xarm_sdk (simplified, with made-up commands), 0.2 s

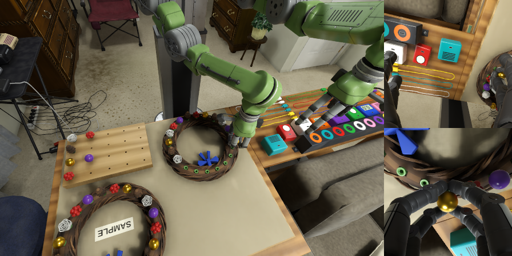R 570 29 88, 0 0 -100, -92 39 0, 0, tips 19 -8 147, 18 7 147, -18 7 147, -18 -7 147. L 644 228 257, 0 0 -100, 19 -98 0, 126, tips 18 74 147, 18 -74 147, -18 -74 147, -18 74 147. Base. Camera 833 -258 627, -54 22 -81, 30 95 6
right.set_servo_cartesian([570.0, 29.1, 87.7, -179.8, 0.1, -112.7])
right.set_gripper_position(0)
right.move_thumb(18.5, -7.6, 146.6)
right.move_index(18.4, 7.3, 146.7)
right.move_middle(-18.4, 7.1, 146.7)
right.move_ring(-18.4, -7.5, 146.6)
left.set_servo_cartesian([643.5, 228.0, 256.5, -179.8, 0.0, 11.0])
left.set_gripper_position(850)
left.move_thumb(18.4, 74.0, 146.6)
left.move_index(18.4, -74.1, 146.5)
left.move_middle(-18.4, -74.1, 146.5)
left.move_ring(-18.4, 74.1, 146.5)
base.move(0.0, 0.0, 0.0)

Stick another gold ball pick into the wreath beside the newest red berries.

right.set_servo_cartesian([570.1, 29.1, 87.8, -179.8, 0.2, -112.7])
right.set_gripper_position(99)
right.move_thumb(18.5, -15.4, 146.8)
right.move_index(18.4, 15.5, 146.9)
right.move_middle(-18.4, 15.3, 146.8)
right.move_ring(-18.4, -14.7, 146.7)
left.set_servo_cartesian([643.8, 228.2, 256.4, -179.7, 0.0, 11.0])
